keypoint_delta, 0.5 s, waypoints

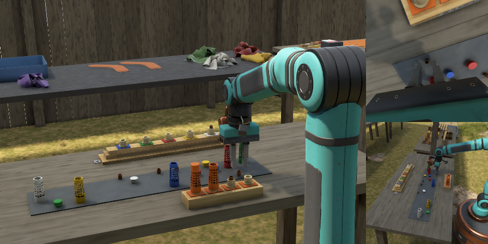R 152 589 1469, -1 100 0, -97 -1 -24, 24. Camera 634, -1 30 96, 100 3 0

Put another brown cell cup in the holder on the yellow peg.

R499520500502500499502501500
